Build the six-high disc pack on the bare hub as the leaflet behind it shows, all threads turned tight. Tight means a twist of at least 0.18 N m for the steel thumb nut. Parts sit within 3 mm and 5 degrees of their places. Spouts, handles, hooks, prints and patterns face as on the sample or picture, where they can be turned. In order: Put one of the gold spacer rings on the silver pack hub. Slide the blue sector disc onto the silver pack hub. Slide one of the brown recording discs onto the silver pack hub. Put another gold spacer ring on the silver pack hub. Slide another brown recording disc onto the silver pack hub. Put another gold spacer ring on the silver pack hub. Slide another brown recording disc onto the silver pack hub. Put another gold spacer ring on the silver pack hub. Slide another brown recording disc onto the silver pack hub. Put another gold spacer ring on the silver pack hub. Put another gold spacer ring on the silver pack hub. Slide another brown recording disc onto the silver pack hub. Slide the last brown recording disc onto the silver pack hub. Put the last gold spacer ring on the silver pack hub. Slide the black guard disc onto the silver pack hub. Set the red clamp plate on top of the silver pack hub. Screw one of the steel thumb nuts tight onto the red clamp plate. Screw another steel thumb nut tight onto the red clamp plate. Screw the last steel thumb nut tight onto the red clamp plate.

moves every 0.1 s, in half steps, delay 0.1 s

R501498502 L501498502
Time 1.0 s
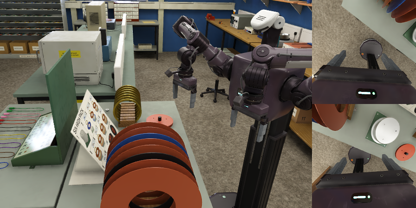C526 R534631519500600500444500583110e538558594 L585630453500600500444500583110e659554440

B496501495
B486503481
B473507462
R512496509 B463510448
B457512440
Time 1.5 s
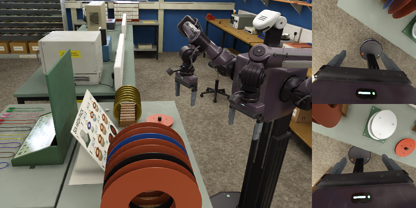C526 R540631533500600500453500588110e553558608 L584630462501600500453500588110e659554442

B456513439
L500502497 B460512445
B470509457
B482505473
hold
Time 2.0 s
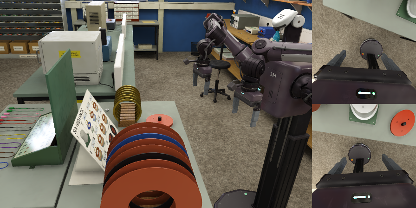C526 R560631557500600500469500595110e581558626 L590630479500600500469500595110e657554446

hold
hold
hold
hold
hold
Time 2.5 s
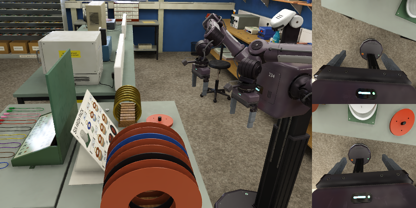C526 R558631557500600500470500595110e583558627 L588631479501600500470500595110e657554446

hold
hold
hold
hold
R504500502 L504500502
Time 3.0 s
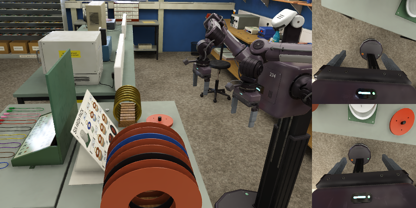C526 R559631557500600500470500595110e584558627 L589630479500600500470500595110e657554446

R506510501e499512498 L507510502e496512501
R504526502e498530497 L504526502e496528501
R501542502e498542497 L501542502e494540502
R500550500e496546498 L500550500e493544500
R501548502e496544498 L500548500e494544499
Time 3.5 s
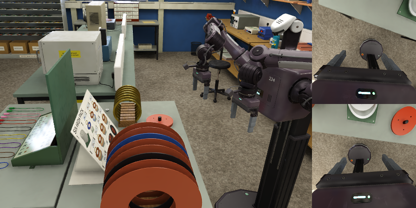C526 R559638557500600500470500595110e584564628 L589638479500600500470500595110e657559445

R501540502e499542498 L503540500e496542501
R504536502e500540497 L504536502e497540502
R504530502e502538496 L504530502e498538504
R503516500e501526494 L503516500e499524506
hold
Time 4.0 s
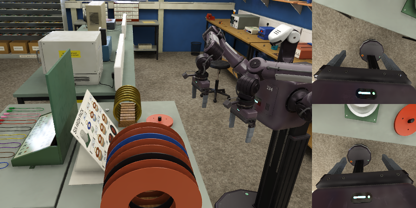C526 R559649557500600500470500595110e584575628 L589648479500600500470500595110e657571445

L501498502
hold
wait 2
L502498499
L500496493500500503500
L497490480500500507500
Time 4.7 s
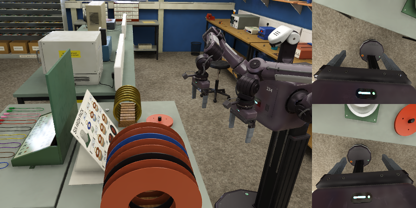C526 R559649557500600500470500595110e584576627 L589648479500600500470500595110e657572446

L495484466500498513500e533502491
L494480455500498517500e544504489
L495476446500500520500e552510486
L495474439502500523500e559516482
L494472435502500526500e565522480
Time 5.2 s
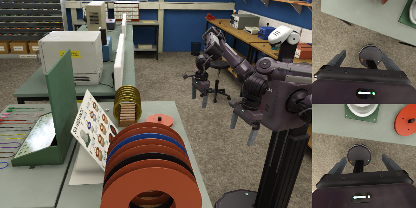C526 R559649557500600500470500595110e584577627 L587644469487599500469496595110e668574443

L496474434501500529500e567530480
L495476436503502530500e566540478
L496478444503504530500e561548478
L493484450501506532500e555554480
L490488460501508532500e545560479
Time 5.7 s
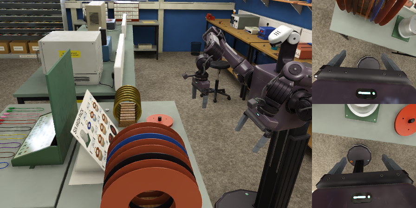C526 R559649557500600500470500595110e584576627 L585637451461592504474485595110e687584436

L487490470501510529500e535560479
L483492480500510527500e523558481
L478492491499510526500e514556482
R501500504 L477494499499512523500e505552484
L478494504498512521500e502546486
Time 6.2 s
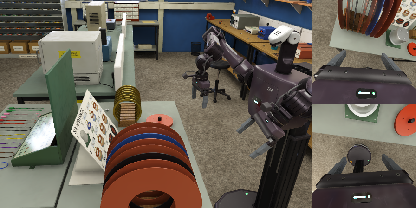C526 R559649557500600500470500595110e584576627 L581635443438578510488478597110e696601431

L480494507499510518500
L483494510499508516500
L488494511500506510500
L494496509499504506500
L499498506
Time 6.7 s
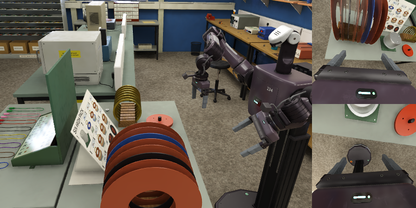C526 R559649557500600500470500595110e584576627 L575634444428568516501478598110e696611428

hold
hold
hold
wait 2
L506498505
hold
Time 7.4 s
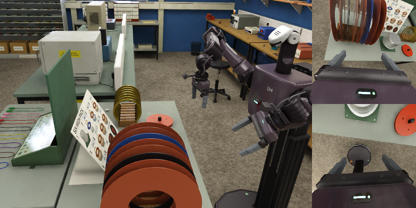C526 R559649557500600500470500595110e584576627 L574633444428567516502478598110e696611428

hold
hold
L502500503
L496508498501500502500
L483522490505498504500e484530489
L466542481508496504500e472544483
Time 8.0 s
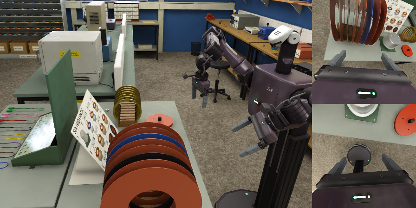C526 R559649557500600500470500595110e584576627 L573636444427566517501476597110e695614427

L451568474511494504500e463554480
L441594477510492503500
L434614484510492500500
L435638496508492497500e438578491
L440650512505494494500e436572498
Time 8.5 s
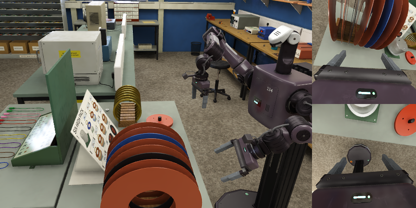C526 R559649557500600500470500595110e584576627 L558660438425563519496467594110e685628423

L447648526500496490500e432566503
L459640535496498488500e436560508
L473620537494498489500e450548510
L483594535494500492500e460536510
L491558524496500495500
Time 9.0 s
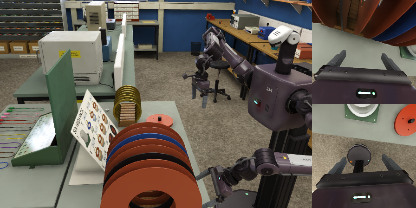C526 R559649557500600500470500595110e584576628 L546698445431571516491469595110e669644424

L497524512498500497500
hold
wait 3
L502498503
hold
R496498505498500501500
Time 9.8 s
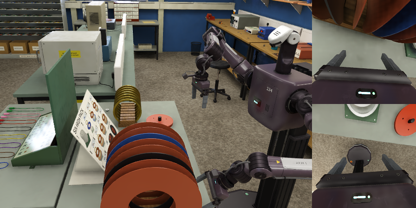C526 R559649557500600500470500595110e584576628 L545703448433572516490471595110e666647425

R484496509496498505500
R468492517494494509500 L501498502
R452488526491490514500e516496525
R436484535490488520500e525496537
R423478544489486526500e528500544
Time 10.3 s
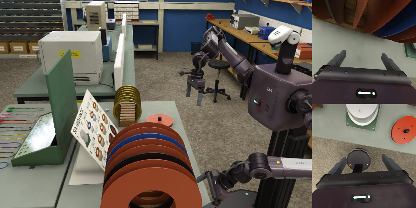C526 R550647561492600495465502593110e586576632 L545703447433572516490471595110e666647425

R413474554488484531500e531506552
R404470566489484536500e536512558
R398468578490482540500e539520563
R397466589492482543500e542526566
R398466598495484546500e543536568
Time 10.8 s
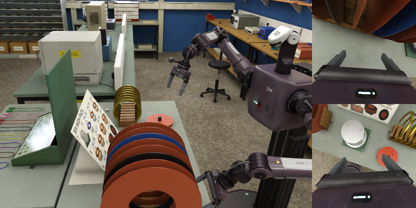C526 R521639581459589480448496586110e598581651 L545703447433572516490471595110e666647425

R403468604498486551500e541550569
R409474609502486553500e539560566
R417484609505490551500e536566558
R423496604510494550500e530574550
R432508593513496548500e522584543
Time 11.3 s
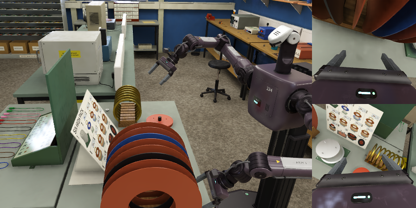C526 R496634609426562475447468579110e609598669 L545703448433572516490471595110e666647425

R441518578516500545500e509590533
R449528563520504540500e502590523
R457536542521504535500e495590514
R462542523521506529500e490588503
R470544503521506525500e479584495
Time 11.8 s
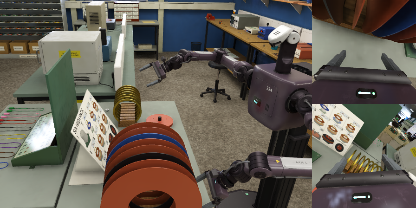C526 R482641623409538483462441572110e610618675 L545703448433572515490471595110e666647425

R476548485521506519500e473580487
R479538468521504515500e467576479
R483534458520504510500e463568473
R488532454519504509500e463556470
R493524450518502507500e467548472
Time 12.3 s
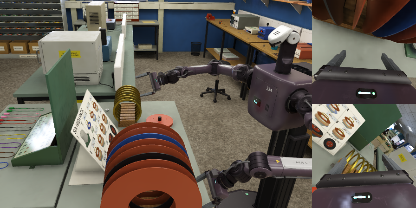C526 R475653617404527494475424560110e603637671 L545703448433572515490471595110e666647425

R495518454515500504500e470538473
R499514458514500502500e474530475
R501508467511500502500e480524480
R501504477507500502500e484516485
R502502489503500500500
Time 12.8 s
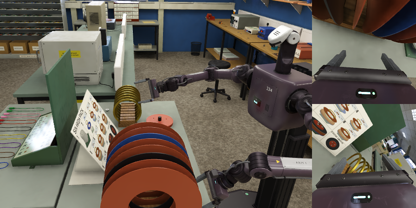C526 R473657605403525498478416549110e597646665 L545703448433572515490471595110e666647425

R502500496
hold
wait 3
R504498502
R505496504
hold
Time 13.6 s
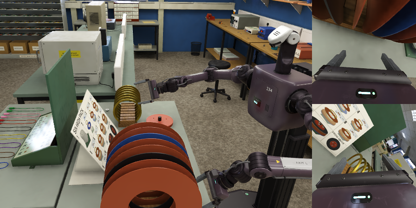C526 R473658604403525498477416549110e596647664 L545703448433572515490471595110e666647425

hold
R502500499500500500460 L503496500500500500460
R500500497503502500460 L503486500498500501460
R497502500506506501460 L502470503498500501460
R490508500512512499460 L502442506494500499500
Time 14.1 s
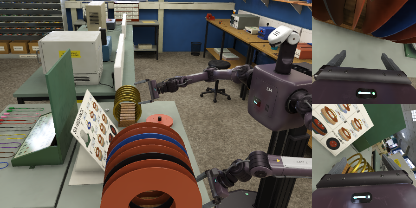C526 R473658604403525500478415548101e595647664 L545701448433572515490471595110e666647425

R482514496519518499460 L500412510492500499460
R476518495523522498460 L497396510492500499460
R475520493525524497460 L497392510490502497460
R474520492528526497473 L493390508488502497460
R474522495528526497500 L488390507488500497500e436468505
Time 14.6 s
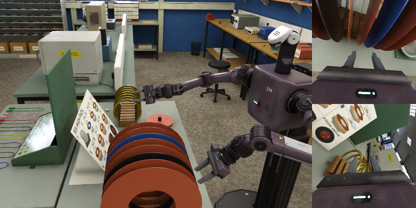C526 R467663603406525523484407533029e586652654 L544676450434574509491479597041e661642424

R474522495528526497500 L479390508489500498500e435450506
R474520495528526497500 L470392507487502500500e434430509
R475520496528526497500 L462396506486502498500e431422514
R477520499526524498500 L455398506489500498500e432418526
R480514503524522499500 L446404508489500498500e433412534
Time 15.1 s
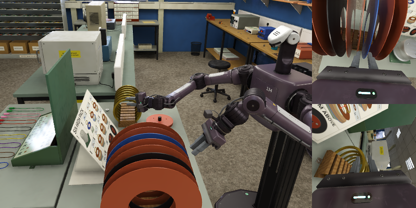C526 R459669601416518551486402511024e571648636 L535647451435576501491491599022e644627426

R483512508522520499500 L442414508490500500500e441410541
R489506516514514499500 L438438506491500502500e446420545
R496506525509508498500 L437470502493500500500e453442545
R499500528 L437514499e459474535
R500500527 L440550500e460506527
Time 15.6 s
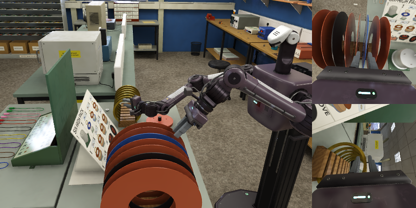C526 R454672605424509564486401498024e566646623 L518632453436577495491499600022e630605437

R501498522 L448564496
R502498513 L458558497
L470540497
L483524498
L494512502
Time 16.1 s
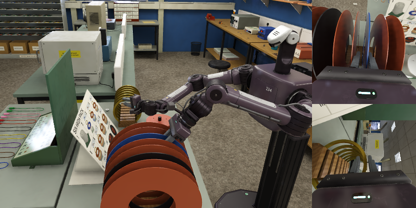C526 R454672609424510564486401498024e567646625 L505646451436577495491499600022e622609442

hold
L503498500
hold
hold
R503498500
L504498499
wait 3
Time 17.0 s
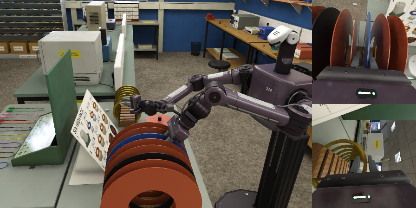C526 R454672610424510564486401498024e567646625 L504647451436576495491499600022e621609442

R503498500500500500476 L504498502
L504498505497500500500
L504498505
L505498506
hold
L503498500
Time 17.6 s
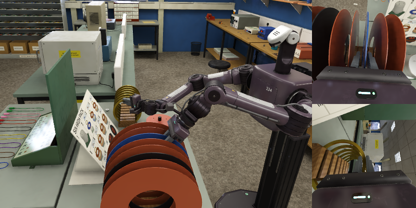C526 R454671610424509564487401498009e567646625 L505646453436577494491500600022e621609443

hold
hold
R504504499
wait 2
L501498502500500500477
hold
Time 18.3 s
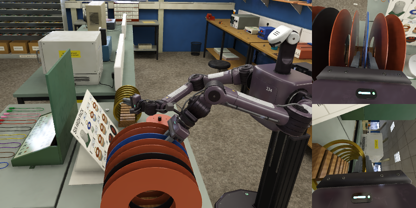C526 R454671610424509564487401498009e567646625 L504647452436577494491500600022e620609443

hold
hold
hold
hold
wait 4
Re498500494
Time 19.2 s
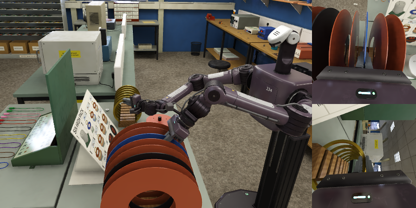C526 R454671610424509564487401498009e567646625 L504647452436577494491500600002e620609443

Re494488499
Re496482501
Re496484498
Re495484494
Re492480489
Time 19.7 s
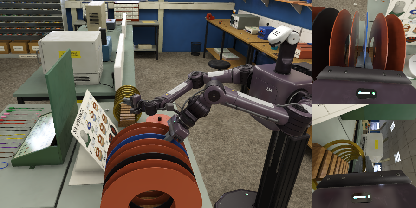C526 R454671610424509564487401498009e566642627 L504647452436577494491500600002e620609443

Re491480484
Re492484479
Re493484473
Re491484472
Re491484467
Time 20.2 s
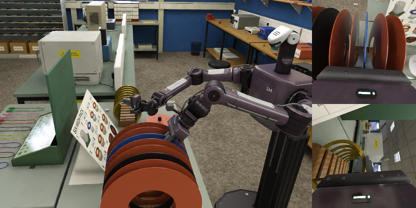C526 R454671609424508564487401498009e564635624 L504647452436577494491500600002e620609443

Re489482461
Re492484459
Re490482453
Re491484452
Re495484446
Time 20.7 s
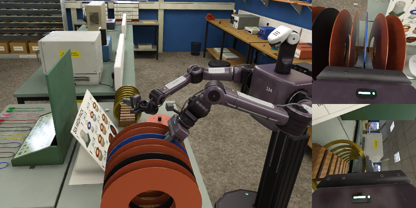C526 R454671610424508564487401498009e562629616 L504647452436577494491500600002e620609443

Re495486446 L504498502
R503496500 L504488502
R503486500 L504476502
R504466502e498482491 L502452503
R507446502e501474494 L504432505
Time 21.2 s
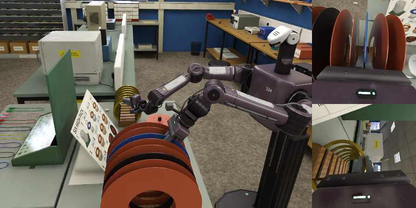C526 R454671609424509564486401498009e561625609 L504645452437578495491500600002e620608444

R510434500498500501500 L507414502
R510434500496502501500 L506408501
R509442498490500500500 L504400495503500508500
R510454497487500500500 L503398488508496511500
R514462495484500499500 L507396480514492515500
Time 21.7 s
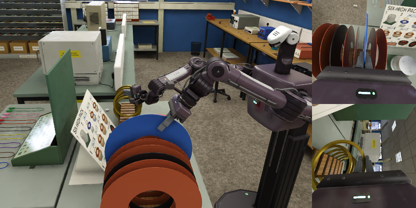C526 R455656609424513564485401502009e562616613 L505624452436577496492499600002e618597451

R517466492482500499500 L511394474519492519500
R518470494479500498500 L515396464521490519500
R520472493477500499500 L519398459523488518500e509462526
R518474494476500498500 L527404453524484519500e514466515
R518478494476500498500 L534412448524482519500
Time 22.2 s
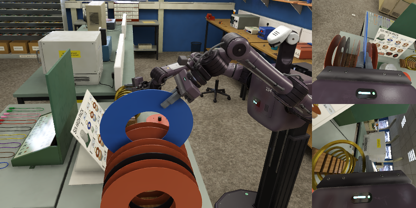C526 R458647607424525560484403521009e564610619 L507596444427568503485479596002e620586457

R518478491476500498500 L540424446526480518500
R520476490476500498500 L540434450528478517500
R520476490476500498500 L536444461528480517500
R518476491476498498500 L529454479528486517500
R518476491476498498500 L519476509526492515500
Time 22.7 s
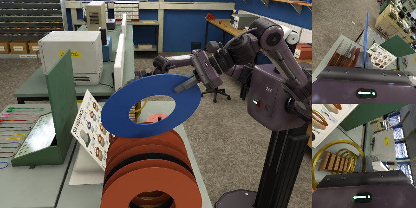C526 R462642605425541552481411542009e566607624 L516576430417556504472453584002e627581454

R518478491476500498500 L512500536525496514500
R518480491473500497500 L508524558525500514500
R518478491473500497500 L506542572524504512500
R518476491476500498500e508486507 L506554582522508509500
R518476491476500498500e508482507 L504562589522510509500e517576465
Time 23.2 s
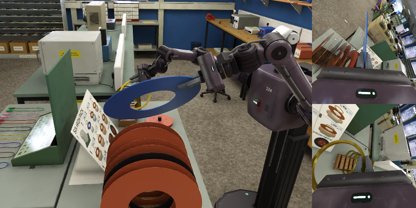C526 R466636602426554540479425562009e568606630 L518580440411544512475432568002e634598437

R520478493473500497500e510482510 L504568589523510508500e516572471
R520478490473500497500e510480510 L503570588522510506500e511570482
R519476489476500498500e512480509 L501570586520510507500e510566487
R519478489476498498500e512482509 L500572584520510507500
R520480487476498498500e513484510 L502572583522510506500
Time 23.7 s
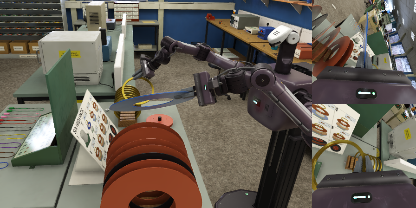C526 R471630599427563526477442578009e572600634 L518599463410535527484418555002e639617429

R520480487476500498500e512484509 L502572583522510506500
R519482486476500498500e512486509 L501570582520510507500
R519488486476500498500e511490512 L501572579520510507500
R520496480476500498500e511492512 L502574576522508506500
R522504476478500497500e508498511 L503574575524508505500
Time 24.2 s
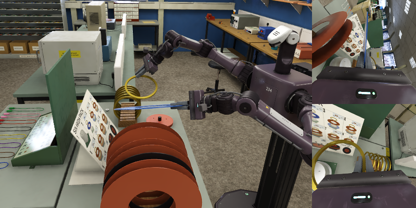C526 R475626595428569510475461589009e576596638 L517620485412525540492408539002e641633428

R523516471480498497500 L502576570524508505500
R522528466482498499500 L502580566522508506500
R523544463484500499500 L501586559521508505500
R525552459486500498500 L502586556522506503500e495558524
R525560457487498500500 L501584552524504505500e496558528
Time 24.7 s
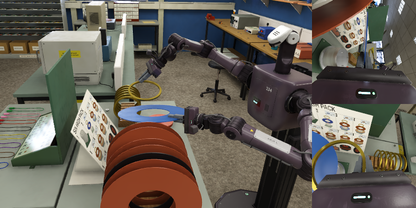C526 R480633587430571497474479594009e577599643 L517644504415514550497402521002e641650432

R524562455487498500500 L504588549521506505500e495562534
R525566457489500498500 L505586546520506503500e495558536
R525568454489498498500 L503582540518504504500e493554538
R524570455489498498500 L501570529514502505500e495544534
R523568458489500498500 L505558516508500501500e497534527
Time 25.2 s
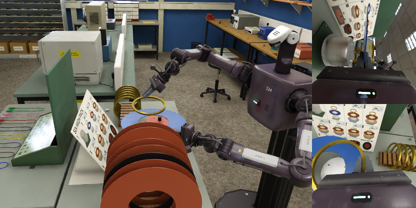C526 R487654573431571488473490596009e575607644 L516672519417502556499400503002e640667442

R522564459490498500500 L505540506507500502500e499522518
R521564462491498502500 L504532502
R518560467493500500500 L502522499506500505500
R515554474494500499500 L503522500
R511542484 L504514499
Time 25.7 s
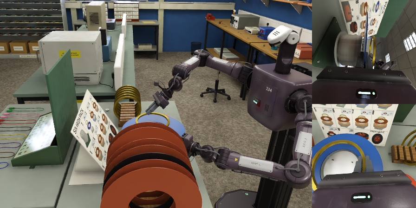C526 R491671564431570483473497596009e573613643 L516683520417501556499400501002e640670445

R506534495497498500500 L504508499
R504526499 L503500500
R504520502
R503514500
R503510500
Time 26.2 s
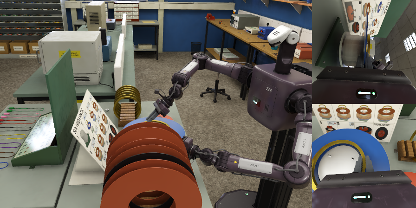C526 R492681562431570481473499596009e572617642 L516686520417501556499400500002e641671446

hold
R504498499
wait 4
R505498496 L503492498
hold
R505498496497500500500
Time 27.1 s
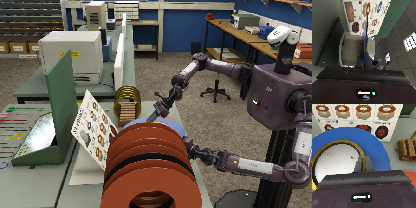C526 R492683562431570482473499596009e572618642 L516686520417501556499400500002e641671445

hold
hold
R503498498500500500515
hold
hold
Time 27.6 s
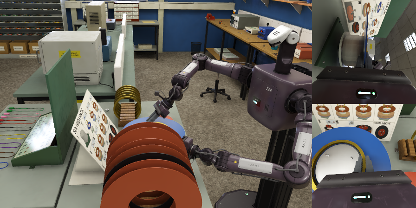C526 R492683562431570481473499596009e572618642 L516685520417501556499400500002e641671445

hold
hold
L502492499506500505500
R505498494
hold
